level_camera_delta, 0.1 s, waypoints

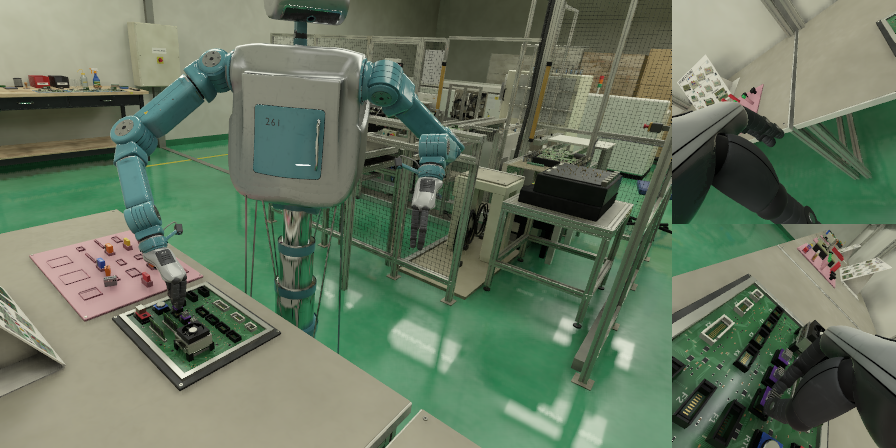R -355 585 863, 3 100 -3, 70 -4 -71, 1, tips 15 35 124, 16 56 126, 7 45 63. L 221 392 924, 0 100 0, 20 0 98, 96, tips 15 12 123, 21 -106 124, 4 -106 125. Base. Camera 622, 2 38 93, 100 -6 0

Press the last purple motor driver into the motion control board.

R500502499500499501499t501513496i502487495m500500500 L500500500 B500500500
